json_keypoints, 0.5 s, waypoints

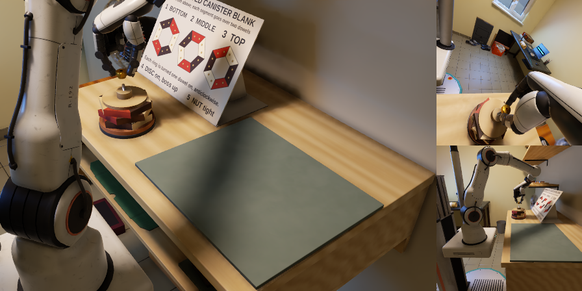R 383 378 160, 0 0 -100, -80 59 0, 11, tips 22 43 176, 22 88 178, 9 64 89, -14 61 80, -31 60 72. Base. Camera -53 -600 661, 50 65 -57, 80 -60 2
{"arm": {"points": [382.9, 378.4, 279.8, 395.0, 369.0, 159.8, 370.0, 387.4, 159.8], "thumb": [21.9, 43.4, 176.3], "index": [21.8, 87.5, 177.9], "middle": [9.4, 63.9, 89.1], "ring": [-14.2, 61.0, 79.7], "little": [-31.3, 59.6, 72.2]}, "base": [0.0, 0.0, 0.000]}

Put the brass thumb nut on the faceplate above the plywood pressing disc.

{"arm": {"points": [384.1, 379.4, 269.4, 390.8, 371.9, 149.4, 374.7, 383.8, 149.4], "thumb": [22.1, 52.2, 173.9], "index": [22.9, 78.7, 175.2], "middle": [9.4, 64.0, 89.3], "ring": [-14.3, 60.9, 79.7], "little": [-30.8, 59.5, 72.2]}, "base": [0.0, 0.1, 0.000]}
